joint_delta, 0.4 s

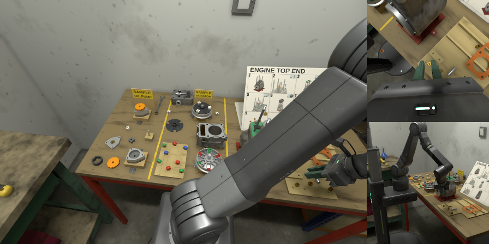R joints 65 42 84 26 69 52, 285 -395 935, 29 35 -89, 77 -64 0, 18. Torso joints 474. Base. Head 9 46. Camera -90 10 1517, 69 11 -72, 15 -99 0

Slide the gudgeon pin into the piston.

R533546480596373684500 E499499
